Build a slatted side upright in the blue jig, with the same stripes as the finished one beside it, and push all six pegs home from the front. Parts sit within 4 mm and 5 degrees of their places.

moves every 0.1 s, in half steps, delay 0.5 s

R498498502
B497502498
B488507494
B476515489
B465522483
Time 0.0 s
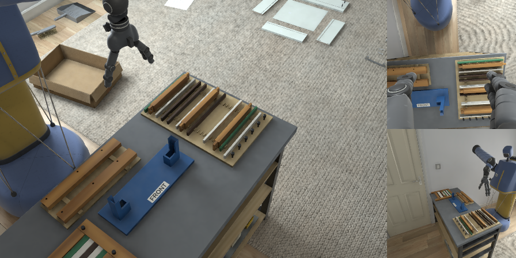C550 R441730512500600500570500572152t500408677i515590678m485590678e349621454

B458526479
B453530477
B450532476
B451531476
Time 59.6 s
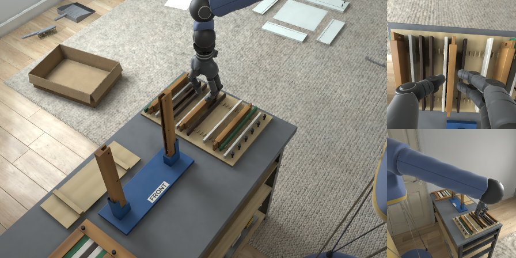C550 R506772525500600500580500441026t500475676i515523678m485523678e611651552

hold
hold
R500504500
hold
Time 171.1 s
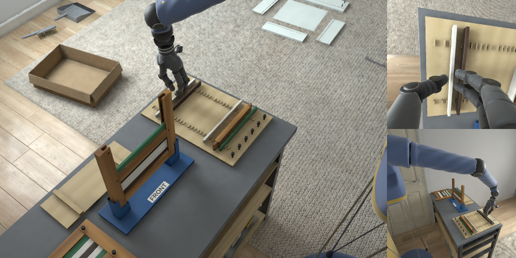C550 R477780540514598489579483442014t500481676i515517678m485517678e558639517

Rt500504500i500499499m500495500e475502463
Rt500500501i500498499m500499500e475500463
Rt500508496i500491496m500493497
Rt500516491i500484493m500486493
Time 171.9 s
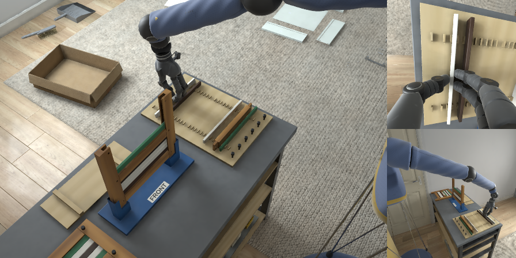C550 R477786538516598488579480442007t500485677i515515678m485514679e553651504

R506432494
R509418482500500502500
R507404472502500504500
R507404462502500504500
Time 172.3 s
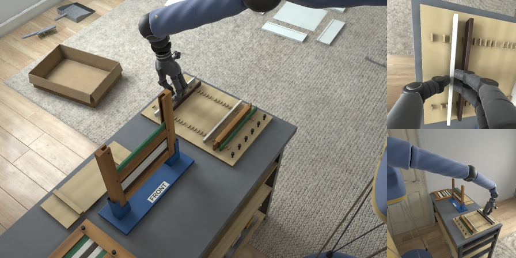C550 R477785538517598488579480442003t500487675i515513678m485513677e553649506

R508404456502500504500
R506404454502500506500e498420512
R504404454504500506500
R506404456504500504500
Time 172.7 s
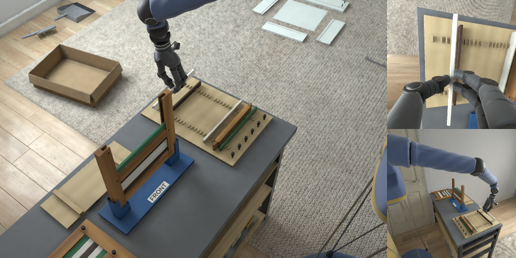C550 R477770536515598489579481442003t500487675i515512678m485513677e560633522

R508406456502500504500
R506404456502500504500
R506406456502500504500
R504406454502500504500
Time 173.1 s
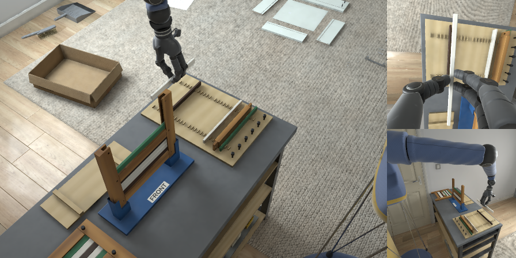C550 R477748526511599492580487441003t500487675i515512678m485513677e570615536

R502410448502500504500e454420456
R498416440502500504500e446410446
R493426428502500504500e438432440
R489440420502500502500e427454431
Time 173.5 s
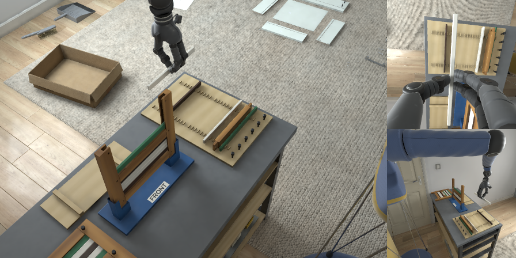C550 R478727516506600496580492441003t500487675i515512678m485513677e577601542

R483456409502500502500e413462419
R480474405e402454402
R478486403e396464394
R476494401e396486392
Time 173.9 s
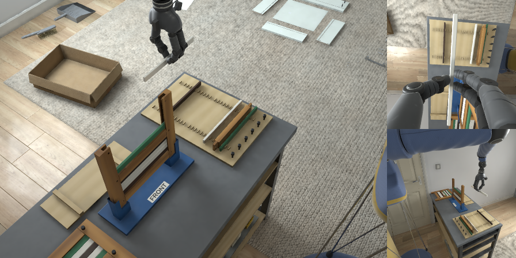C550 R478706504502600498581498441003t500487675i515512678m485513677e579585543

R474500399e396502390
R474500401e398504386
R476502403
R476502401
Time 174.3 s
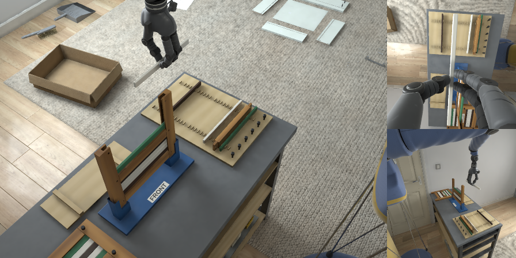C550 R473696483500600500580500441003t500487675i515512678m485513677e572575535

R475504407
R475510417
R474514437
R479514459
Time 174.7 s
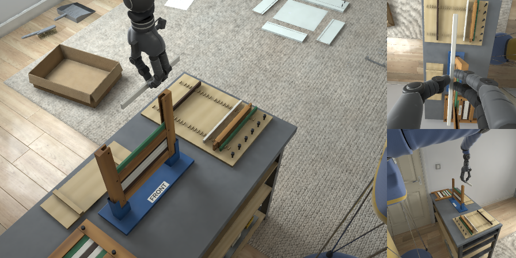C550 R467695460500600500580500441003t500487675i515512678m485513677e560574523

R489510480
R498504496
hold
hold
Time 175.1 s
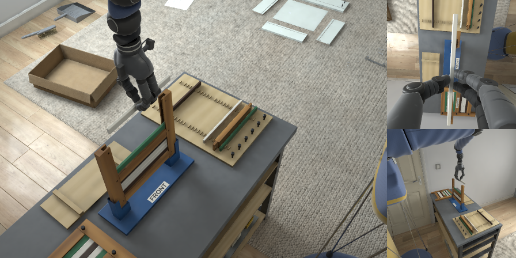C550 R461696439500600500580500441003t500487675i515512678m485513677e549576510

hold
hold
hold
R502504506
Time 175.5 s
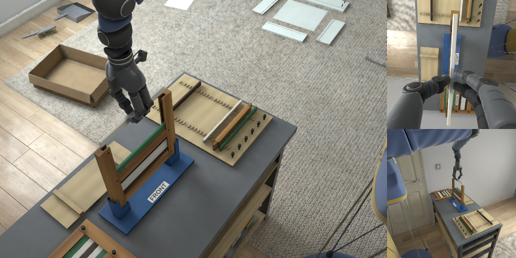C550 R457698433500600500580500441003t500487675i515512678m485513677e545578504

hold
hold
hold
hold
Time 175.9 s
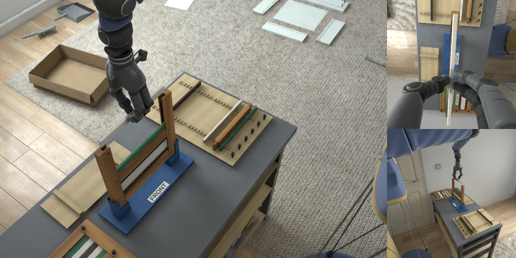C550 R457697433500600500581500441003t500487675i515512678m485513677e545578504

hold
hold
R504502502502500496500e449488406
R504502502504500492500e444482392
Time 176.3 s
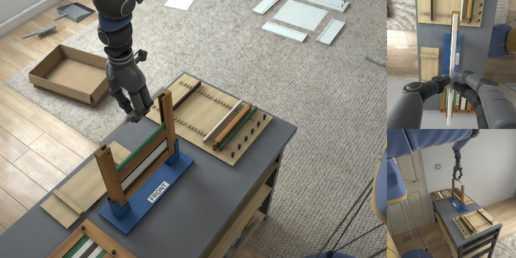C550 R457698433500600500581500441003t500487675i515512678m485513677e545578505

R502500502504500492500e444488390
R504504502504500492500e446494392
R504506506502502494500
R504510506
R504516506
R502518504
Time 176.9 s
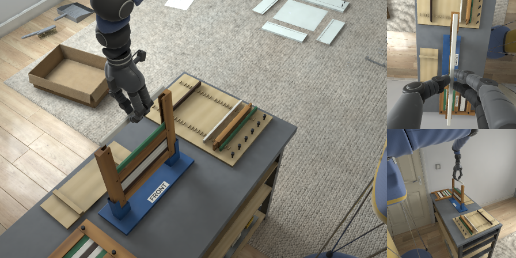C550 R457698433503600501580498441003t500487675i515512678m485513677e544575501

R502516500
R502512500498500502500
R502512502496500504500
R504514506494500506500
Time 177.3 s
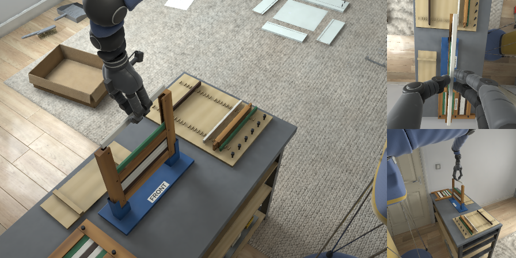C550 R457699433507600503580496440003t500487675i515512678m485513677e542574497

R506518506
R506518506
R502512504
R502506502
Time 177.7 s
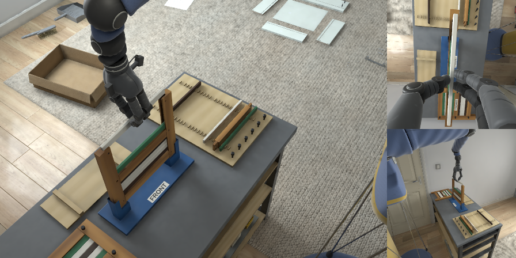C550 R457702432507600502580496440003t500487675i515512678m485513677e541576497

R504502502
hold
hold
hold
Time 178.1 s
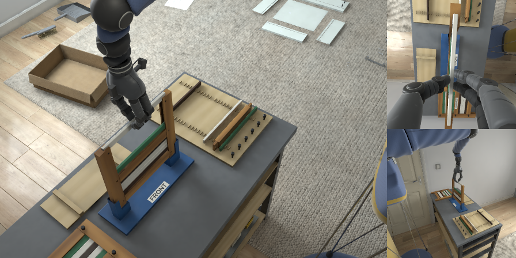C550 R457705433504600499580496440003t500487675i515512678m485513677e542578500

hold
R504502504
hold
hold
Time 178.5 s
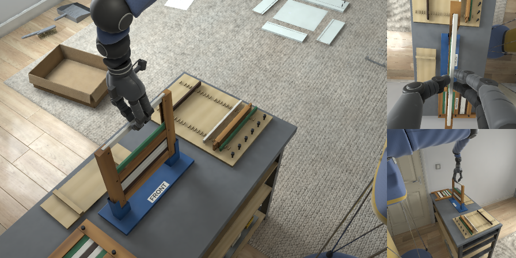C550 R457706433504600499580496440003t500487675i515512678m485513677e542579500

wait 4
R504518504t500519491m500482492
R504536504
R502554502e451538418
R502566504
R502570504
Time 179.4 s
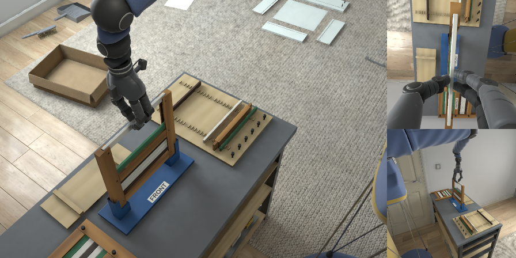C550 R457706433504600499580496440003t500487675i515512678m485513677e543579500

R504568502
R506552502
R504540502
R502526504
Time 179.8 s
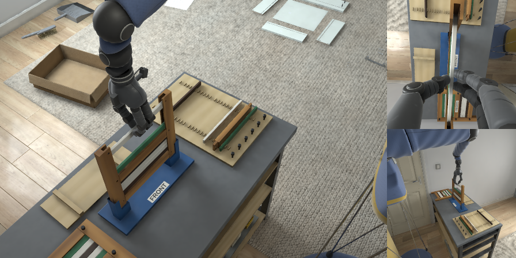C550 R457714433505600499580496440003t500487675i515512678m485512677e541583499

R504518504t500515493i500486494m500486494
R504510504t500505498i500495498m500495498
Rt500499500i500501500m500501500
Rt500498500i500502500m500502500
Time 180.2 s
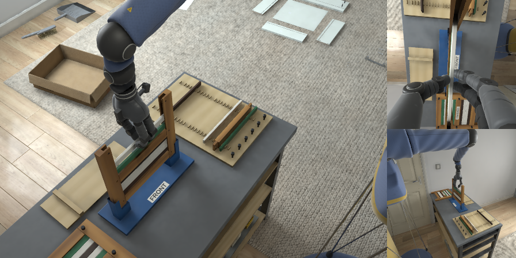C550 R457727433505600499580496440003t500487675i515512678m485512677e539592498

Rt500497500i500503500m500503500
Rt500497500i500503500m500503500
hold
R502500504t500498500i500503500m500503500
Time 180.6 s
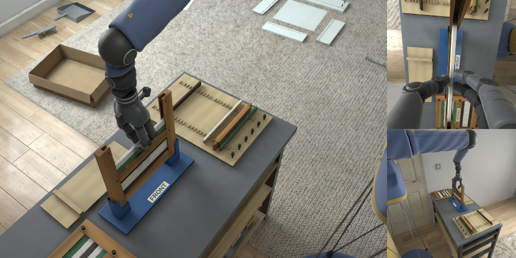C550 R457731433504600499580496440004t500486675i515513678m485513677e539595497

R502482504t500498501i500503500
R498466508t500498501
R473468527500498502500t500498501
R444482546m500501500e457498412
R430490561500500504500
R429492573502500506500t500499500
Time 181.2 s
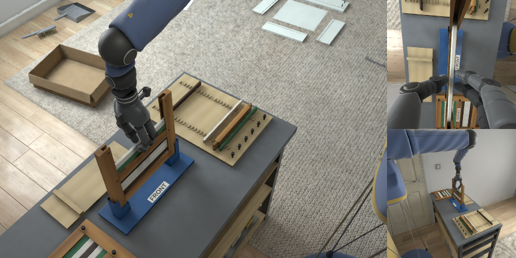C550 R457730433504600499580496440013t500482676i515517678m485517678e539595497

R461498589
R498500598502500504500
R534504601
R558508596e506500510
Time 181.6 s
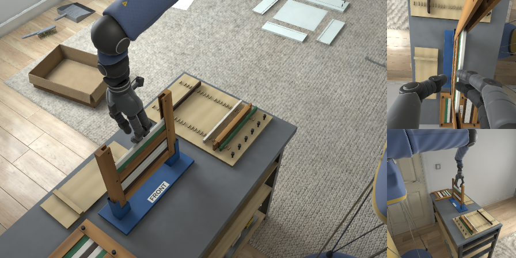C550 R451724438503600499580497441017t500480676i515519678m485519678e539591496

R567510595e509494514
R565510588
R565516588
R563520588
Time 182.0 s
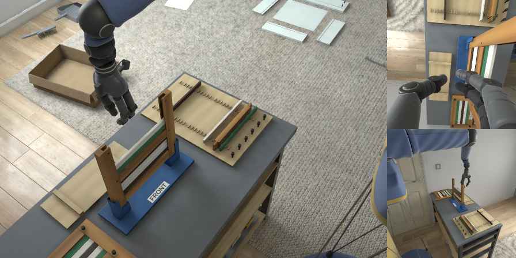C550 R441723457501600500580499441018t500479677i515519678m485519678e540591499

R559530586
R555540586e500516502
R549554582e492522494
R543564578e494548500
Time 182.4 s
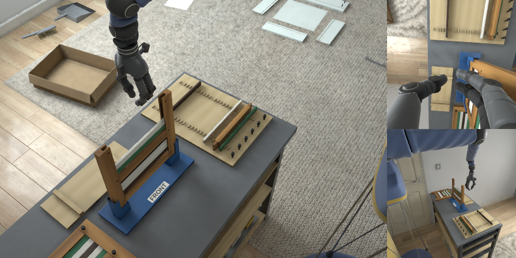C550 R454724477500600500581500441018t500479677i515519678m485519678e552588516

R537572571e494570502
R535574573e488560492
R537578571e483548485
R533574571
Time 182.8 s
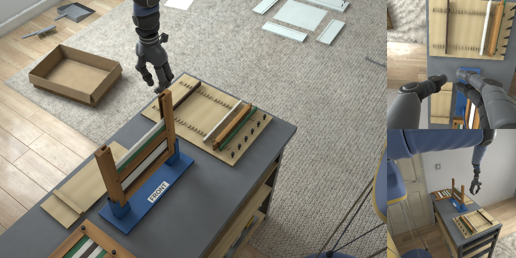C550 R467730496500600500581500441018t500479677i515519678m485519678e563590529

R537576569
R535572571
R532570563e491560486
R528562557e493558486
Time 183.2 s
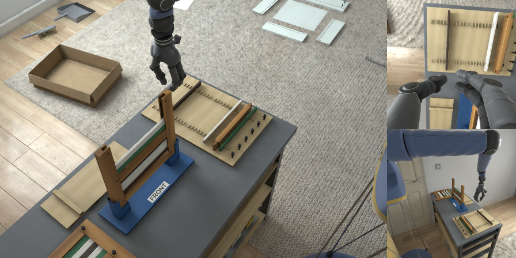C550 R475746512501600500581500441018t500479677i515519678m485519678e571603537

R524548545e485534481
R515532527500500502500
R508514512
R504506504
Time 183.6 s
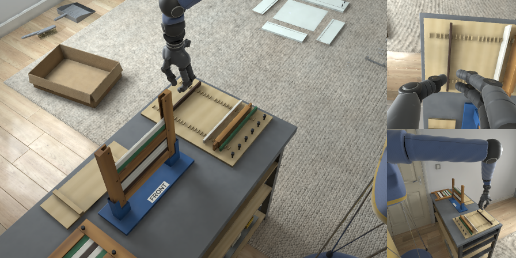C550 R483762528500600500581500441018t500479677i515519678m485519678e575613540

hold
hold
hold
hold
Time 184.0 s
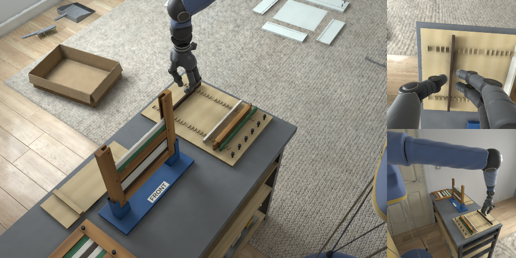C550 R487773538500600500581500441018t500479677i515519678m485519678e579622542

R502502500
R500502498
hold
hold
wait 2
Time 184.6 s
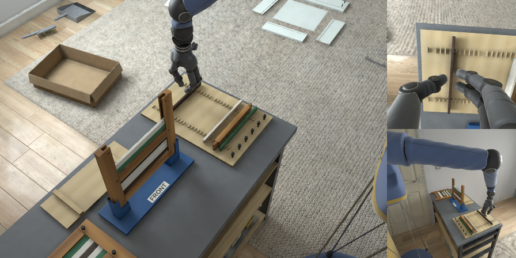C550 R488773538500600500580500441018t500479677i515519678m485519678e580623542

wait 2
R496512492
R491526486
R487536479
R487540477
R491538486
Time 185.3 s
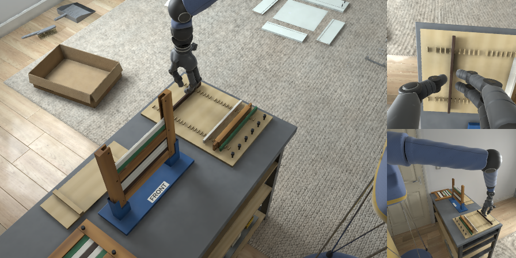C550 R487773538500600500580500441018t500479677i515519678m485519678e579623542

R496534492
R502526500
R504522500t500504500i500496500m500497500
R502514500t500505500i500495500m500496500
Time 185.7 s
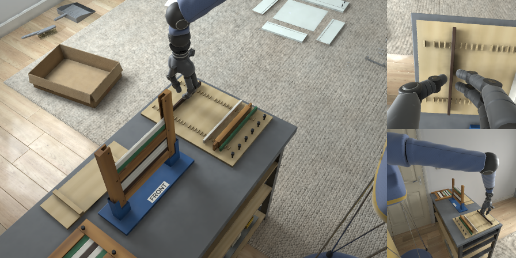C550 R485779534500600500580500441018t500479677i515519678m485519678e576627539

R500506500i500495500
Rt500505500i500495500m500496500
Rt500505500i500495500m500496500
R502502500t500501500i500495500
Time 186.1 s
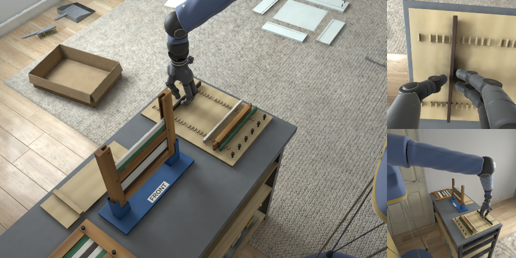C550 R484786533500600500580500441018t500479677i515519678m485519678e574632536

Rt500499500i500500499m500496501
R502500500t500509496i500493497m500495498
R502492502t500519491i500487494m500489495
R502478502t500526487i500481492m500484492
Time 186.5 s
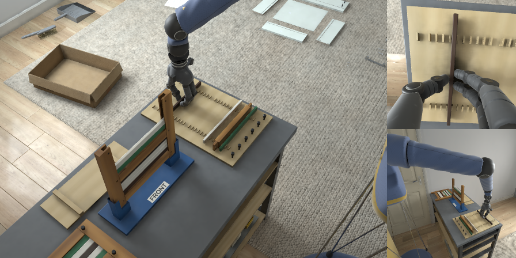C550 R484787533500600500580500441008t500485677i515514678m485515678e574634535

R502462502t500524488m500484492
R502448500
R502432492t500522489e474442491
R501416480
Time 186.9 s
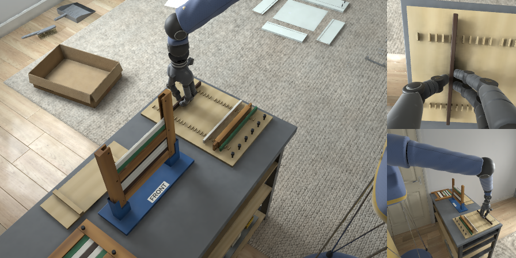C550 R484786533500600500580500441005t500485677i515513678m485513678e574634535

R501406470
R501404464
R501406460
R501408460e463434477
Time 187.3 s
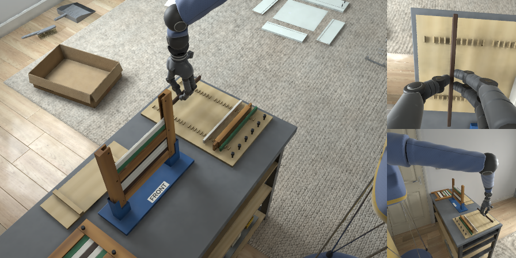C550 R484776532499600500580501441003t500487676i515512678m485513677e576628538

R499404460
R499404460
R500404458
R500404458e455434462
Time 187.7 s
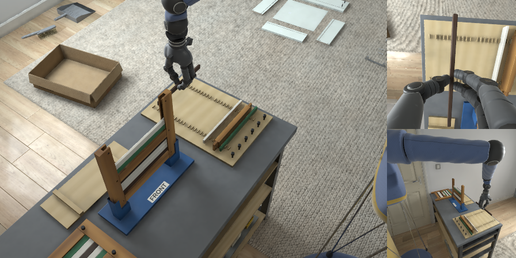C550 R483755525499600500580501441003t500487676i515512678m485513677e579613543

R499406460
R500408458
R496412450
R492418440
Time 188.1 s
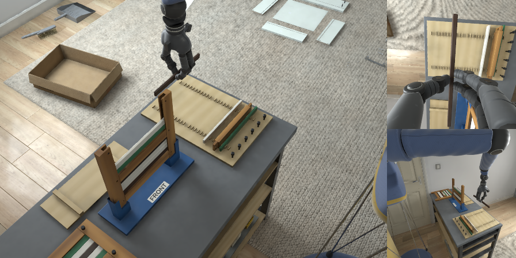C550 R483734515499600500580501441003t500487676i515512678m485513677e582599546

R485432429e419454429
R479446419e407462418
R475462409e399474410
R474480405e395486404
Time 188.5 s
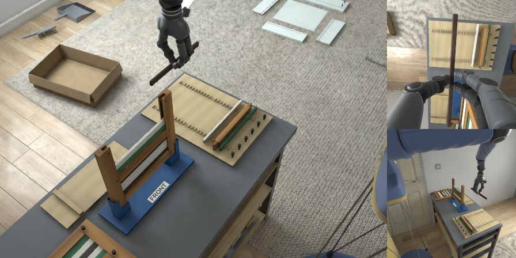C550 R482712505499600500580501441003t500487676i515512678m485513677e583586546

R470488403
R470496405
R470502403
R470504405
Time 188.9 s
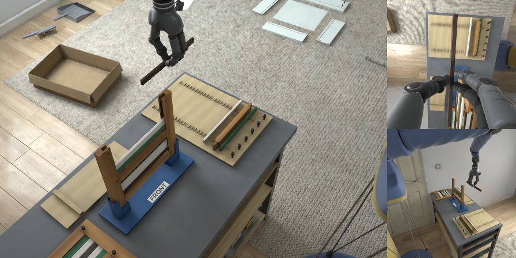C550 R478698488499600500580501441003t500487676i515512678m485513677e578577540

R470502405e395486368
R470502405e397470356
R469504413e403486358
R471510427
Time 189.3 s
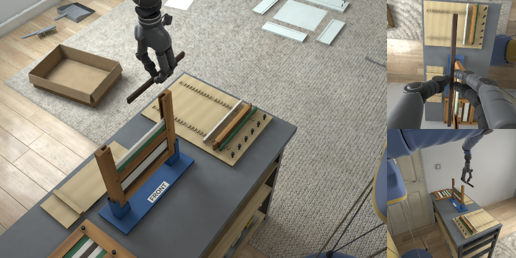C550 R471695466500600500580500441003t500487676i515512678m485513677e566576530

R476512451
R483512469
R492508488m500483492
hold
